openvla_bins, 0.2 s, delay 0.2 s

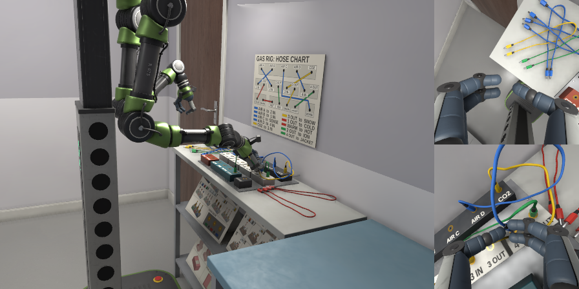R 184 92 1397, 65 70 30, -9 46 -88, 3, tips 0 -10 130, 12 10 131, -12 10 130. L -168 -162 1757, -8 83 56, 78 40 -48, 17, tips 0 17 129, 12 -16 131, -12 -16 131. Base. Camera 1334, 3 -97 -24

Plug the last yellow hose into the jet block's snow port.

127 131 128 128 128 128 0 128 131 124 128 121 125 128 126 126 128 128 128 128 128 128 34 128 128 128 128 128 128 128 128 128 128 128 128
